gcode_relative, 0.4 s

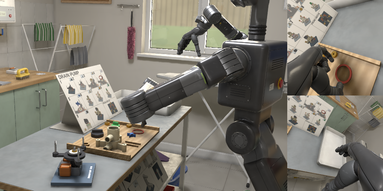R 393 -191 369, 0 0 -100, 100 0 0, 96, tips 15 -12 123, 21 106 124, 4 106 125, -13 107 122, -28 104 102. L 459 119 50, 0 1 -100, -95 31 0, 38, tips 15 -11 115, 15 -84 115, 6 -44 74, -10 -40 66, -21 -40 59. Base. Camera -451 1282 539, 59 -77 -23, -79 -61 4

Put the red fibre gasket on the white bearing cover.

T2 G91 G1 X-0.8 Y-0.2 Z-25.0 A0.0 B0.0 C0.0 S38.5
